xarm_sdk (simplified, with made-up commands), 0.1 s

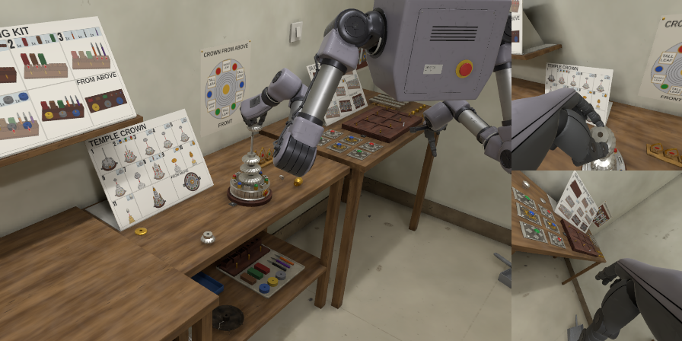R 308 -283 188, 12 -38 -92, 92 -30 25, 96, tips 15 -12 123, 26 105 124, 5 106 125, -16 106 122, -40 102 103. L 333 393 289, 46 -18 -87, -23 -97 8, 13, tips 13 -23 124, 21 -58 126, 5 -45 62, -12 -43 56, -28 -40 51. Base. Camera -1170 741 888, 87 -21 -45, -21 -98 5
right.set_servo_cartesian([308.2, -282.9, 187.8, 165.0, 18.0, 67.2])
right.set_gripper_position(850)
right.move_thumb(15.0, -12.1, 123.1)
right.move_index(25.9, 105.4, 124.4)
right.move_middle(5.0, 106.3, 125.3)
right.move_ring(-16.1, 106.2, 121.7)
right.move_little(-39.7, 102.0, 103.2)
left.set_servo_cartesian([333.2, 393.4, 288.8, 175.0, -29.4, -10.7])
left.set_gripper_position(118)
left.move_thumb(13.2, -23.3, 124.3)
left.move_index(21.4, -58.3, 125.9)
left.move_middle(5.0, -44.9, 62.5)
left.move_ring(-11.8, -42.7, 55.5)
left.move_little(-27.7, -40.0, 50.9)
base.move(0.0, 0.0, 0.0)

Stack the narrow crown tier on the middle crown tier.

right.set_servo_cartesian([308.1, -283.2, 187.8, 165.0, 18.0, 67.2])
right.move_thumb(15.0, -12.0, 123.1)
left.set_servo_cartesian([334.6, 395.2, 285.9, 174.6, -29.7, -10.5])
left.set_gripper_position(0)
left.move_thumb(18.8, -48.3, 117.3)
left.move_index(19.4, -34.6, 115.0)
left.move_middle(5.0, -44.9, 62.4)
left.move_ring(-11.6, -42.4, 55.7)
left.move_little(-27.5, -40.1, 50.8)
base.move(0.1, -0.1, 0.0)
